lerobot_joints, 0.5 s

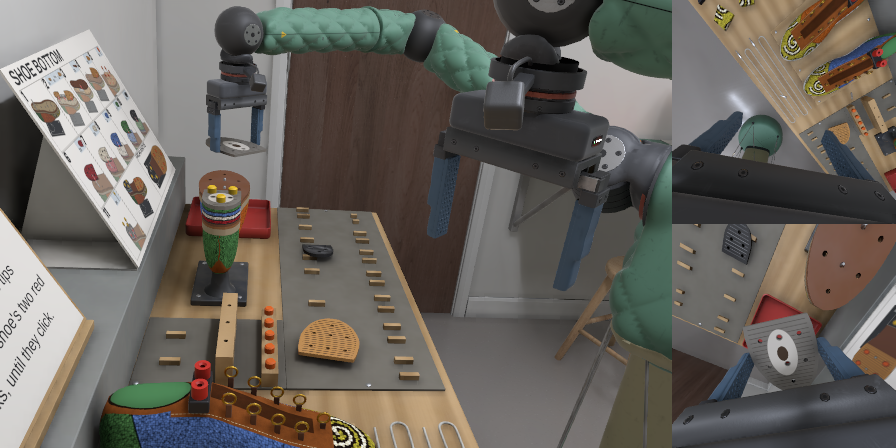R joints 39 113 -38 101 -72 89 -92, 481 -818 184, 0 0 -100, 100 -1 0, 88. L joints 115 14 -91 82 -67 98 -111, 769 -115 318, 0 0 -100, 0 -100 0, 110. Torso joints 529. Camera 1215 81 524, -70 -59 -40, -67 73 10
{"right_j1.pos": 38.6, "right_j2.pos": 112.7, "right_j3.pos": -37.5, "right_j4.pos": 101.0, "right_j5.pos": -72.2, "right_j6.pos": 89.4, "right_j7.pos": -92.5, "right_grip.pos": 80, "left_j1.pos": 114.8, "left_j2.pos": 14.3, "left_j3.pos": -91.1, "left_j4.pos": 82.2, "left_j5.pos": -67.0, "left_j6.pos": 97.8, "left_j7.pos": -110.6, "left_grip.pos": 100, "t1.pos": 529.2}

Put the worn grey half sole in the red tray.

{"right_j1.pos": 41.3, "right_j2.pos": 113.1, "right_j3.pos": -49.4, "right_j4.pos": 102.9, "right_j5.pos": -74.6, "right_j6.pos": 80.4, "right_j7.pos": -115.3, "right_grip.pos": 71, "left_j1.pos": 114.7, "left_j2.pos": 14.2, "left_j3.pos": -91.1, "left_j4.pos": 82.2, "left_j5.pos": -67.0, "left_j6.pos": 97.8, "left_j7.pos": -110.7, "left_grip.pos": 100, "t1.pos": 529.2}
